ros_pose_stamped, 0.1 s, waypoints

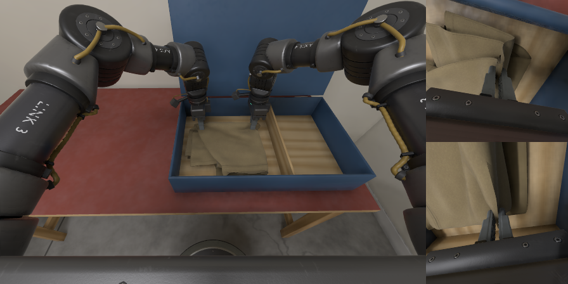R 606 -167 74, -8 0 -100, 100 2 -8, 8. L 605 46 74, -8 -7 -99, 100 2 -9, 8. Base. Head 0 52. Camera 125 0 577, 62 0 -79, 0 -100 0
right_pose: {position: {x: 0.6064, y: -0.1665, z: 0.0739}, orientation: {x: -0.699, y: -0.714, z: 0.029, w: 0.029}}
right_gripper: {position: 0.0078}
left_pose: {position: {x: 0.6048, y: 0.0461, z: 0.0736}, orientation: {x: -0.697, y: -0.715, z: 0.054, w: 0.005}}
left_gripper: {position: 0.0079}
base: {forward: 0.0000, left: 0.0000, turn_left: 0.000}
head: {pan: -0.002, tilt: 0.907}

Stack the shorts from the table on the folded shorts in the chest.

right_pose: {position: {x: 0.6298, y: -0.1671, z: 0.0520}, orientation: {x: -0.698, y: -0.714, z: 0.029, w: 0.028}}
right_gripper: {position: 0.0066}
left_pose: {position: {x: 0.6285, y: 0.0459, z: 0.0516}, orientation: {x: -0.697, y: -0.714, z: 0.059, w: 0.001}}
left_gripper: {position: 0.0064}
head: {pan: 0.002, tilt: 0.907}
